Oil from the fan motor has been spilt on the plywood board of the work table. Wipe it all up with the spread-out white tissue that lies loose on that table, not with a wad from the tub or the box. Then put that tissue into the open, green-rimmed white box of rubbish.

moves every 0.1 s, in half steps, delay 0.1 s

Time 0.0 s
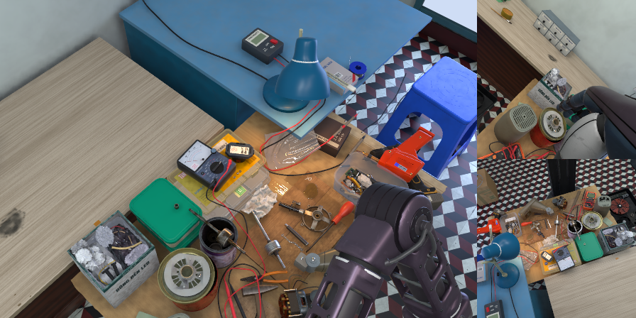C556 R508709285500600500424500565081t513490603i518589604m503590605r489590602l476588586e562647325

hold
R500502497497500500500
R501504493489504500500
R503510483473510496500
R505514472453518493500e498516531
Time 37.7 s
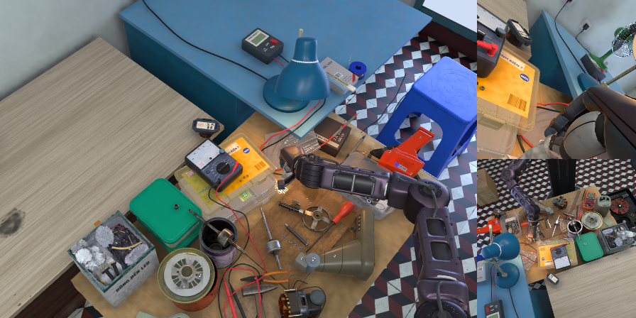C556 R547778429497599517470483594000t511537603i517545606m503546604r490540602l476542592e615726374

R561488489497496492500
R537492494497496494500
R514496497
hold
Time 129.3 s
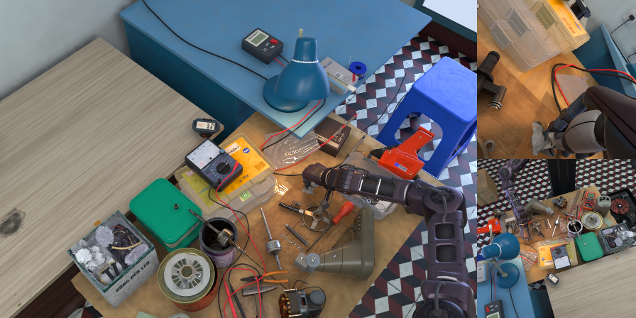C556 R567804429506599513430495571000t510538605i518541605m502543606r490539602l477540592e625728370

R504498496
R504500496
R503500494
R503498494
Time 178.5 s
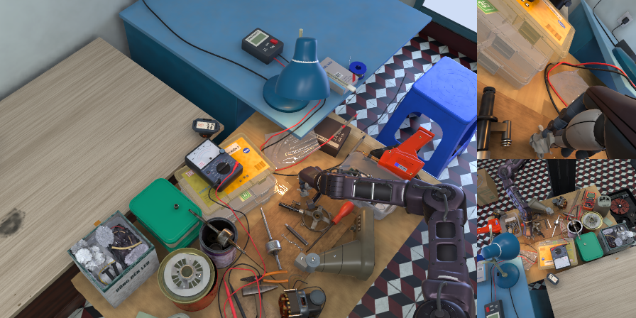C556 R563800424505600505453497588000t512539605i519543606m503542607r490539602l477540592e625726371

R510496504496540496500
R510496504496540496500e480500506
R513496504496542496500e476502507
R511496506496540496500e477502506
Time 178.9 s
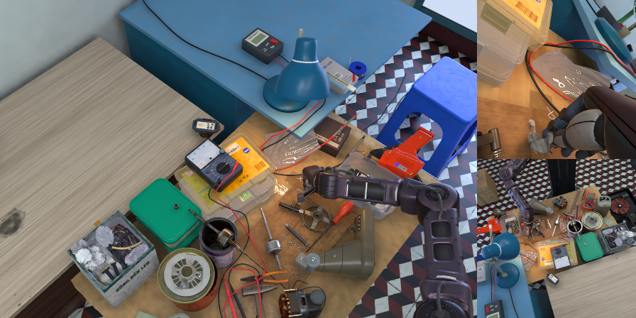C556 R565800425508600500479501598000t512539605i519543606m503542607r490539602l477540592e622727372

R510498504496540496500
R510498504496538496500
R509502506497526497500
R510508507499512499500
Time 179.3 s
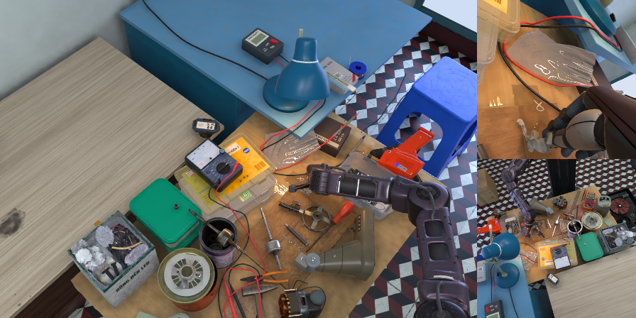C556 R568800426510599495506505600000t512539605i519543606m504542607r490539602l477540592e617728373

R511512508
R510510510
R506506506
R501504504
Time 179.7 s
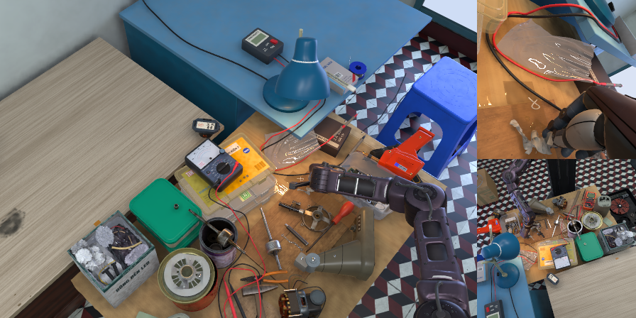C556 R570802428510599494509505599000t512539605i519543606m504542607r490539602l477540592e616729373

hold
R501498501
R501498501
hold
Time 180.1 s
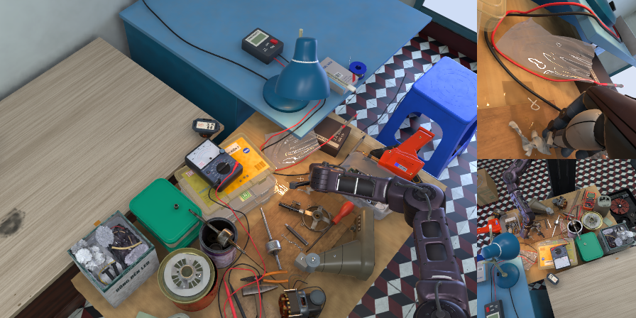C556 R570802429510599494509505599000t512539605i519543606m504542607r490539602l477540592e615729373

hold
R500498500
hold
R499498501
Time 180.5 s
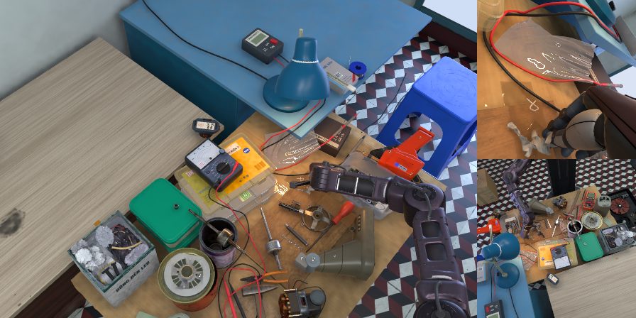C556 R570802429510599494509505599000t512539605i519543606m504542607r490539602l477540592e615729373

hold
R499498501
hold
R501500501
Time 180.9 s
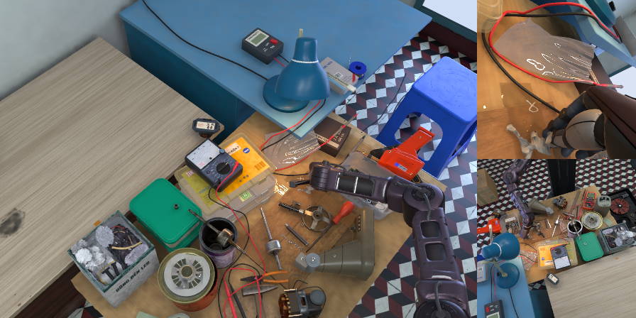C556 R570802430510599494509505599000t512539605i519543606m504542607r490539602l477540592e615729373

hold
R500498500
R500498500
R499498501
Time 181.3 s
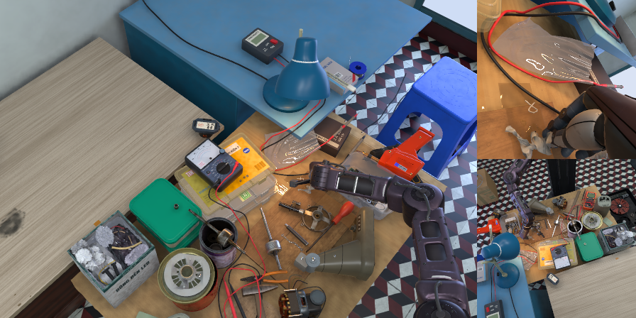C556 R570802430510599494509505599000t512539605i519543606m504542607r490539602l477540592e615730373

hold
R500498500
R501498501
hold
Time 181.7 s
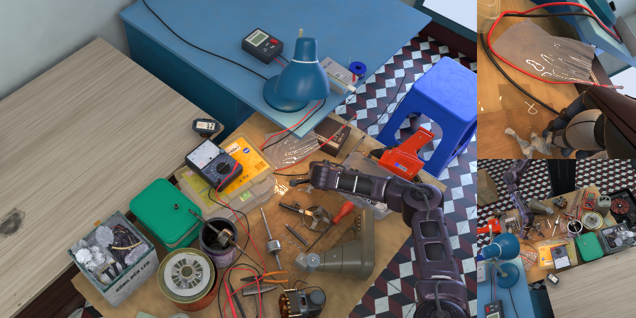C556 R570802431510599494509505599000t512539605i519543606m503542607r490539602l477540592e614730373

R500498500
R500498500
R499498501
hold
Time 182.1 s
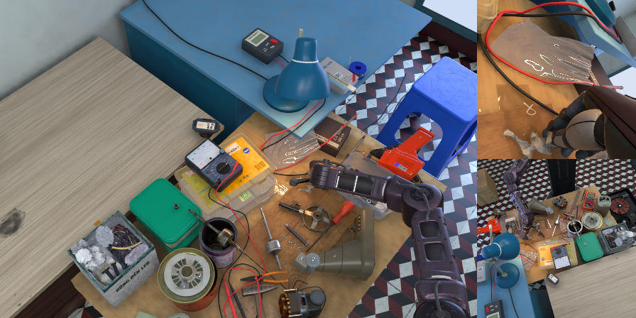C556 R570802431510599494509505599000t512539605i519543606m503542607r490539602l477540592e614730373

R501500501
hold
R501498501
hold
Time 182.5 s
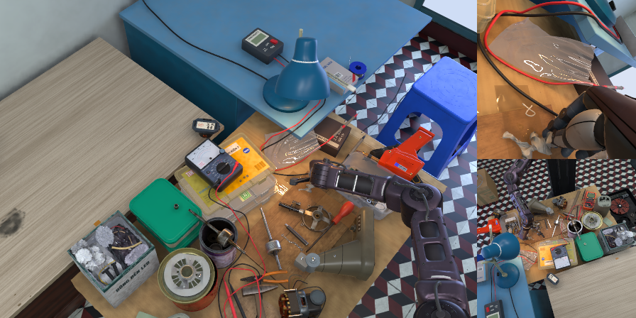C556 R570803432510599494509505599000t512539605i519543606m503542607r490539602l477540592e614730373

R500498500
hold
hold
hold
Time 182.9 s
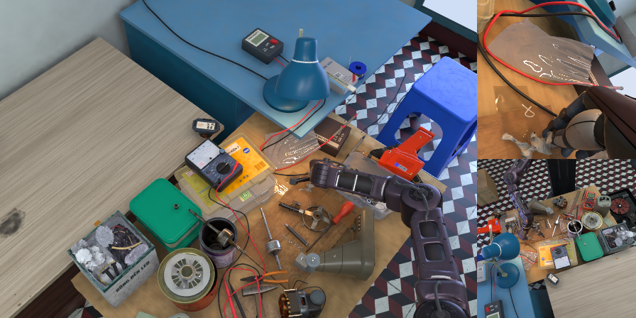C556 R570803432510599494509505599000t512539605i519543606m503542607r490539602l477540592e614730373

R500498500
hold
R500498500
R500498500
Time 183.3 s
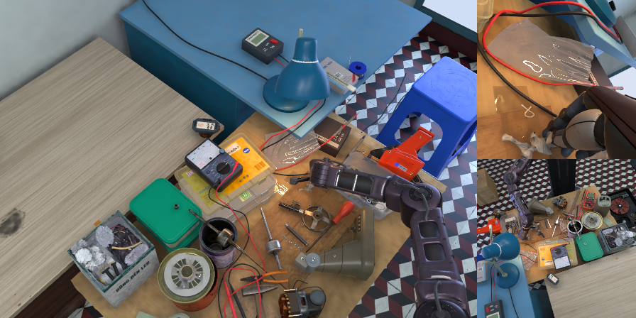C556 R570803432510599494509505599000t512539605i519543606m503542607r490539602l477540592e614730373

R501498501
hold
R500498500
R500498500
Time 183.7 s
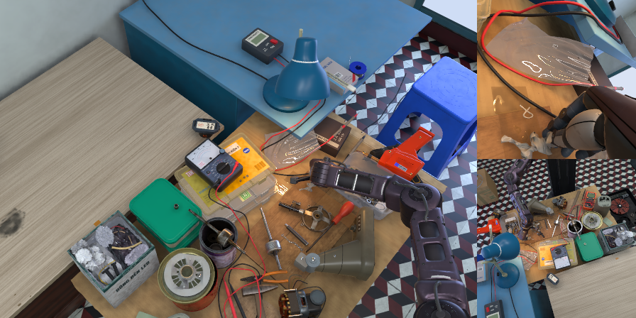C556 R571802433510599494509505599000t512539605i519543606m503542607r490539602l477540592e613730373

hold
R500498500
R500498500
R500498500
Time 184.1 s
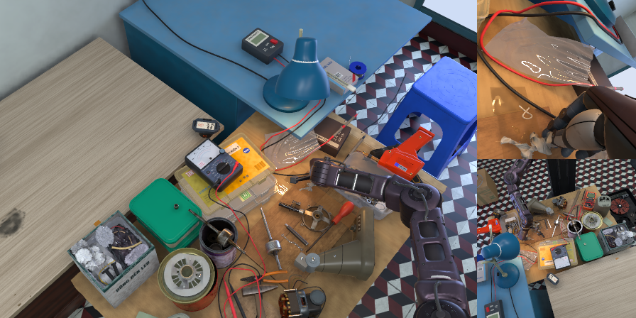C556 R571802433510599494509505599000t512539605i519543606m503542607r490539602l477540592e613730373

R500498500
hold
R500500500
R501500501
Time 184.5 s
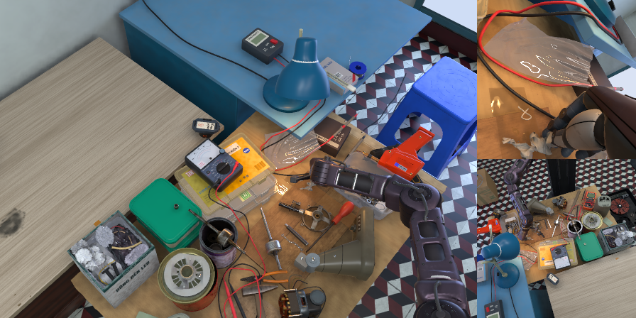C556 R571802434510599494509505599000t512539605i519543606m503542607r490539602l477540592e613730373

hold
R500498500
R500498500
hold
